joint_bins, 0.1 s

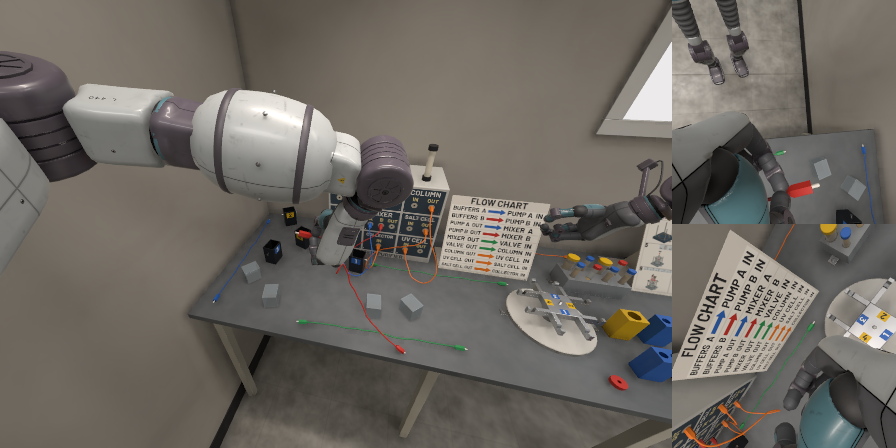R joints 33 68 -1 79 100 -82 94, 668 -616 1143, 39 88 -26, 21 -36 -91, 7, tips 24 39 133, 26 78 136, 8 55 93. L joints 119 19 -102 114 -95 100 103, 595 11 1187, 79 36 -51, 57 -11 81, 0, tips 24 -48 133, 28 -65 136, 9 -54 88. Torso joints 542. Base. Camera 150 -7 1537, 82 -5 -58, -7 -100 0

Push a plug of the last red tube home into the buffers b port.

128 128 128 127 128 128 128 14 128 128 128 128 128 128 128 128 128 131 131 124 126 119 127 119 1 128 128 128 128 128 128 128 128 128 128 128 128 128
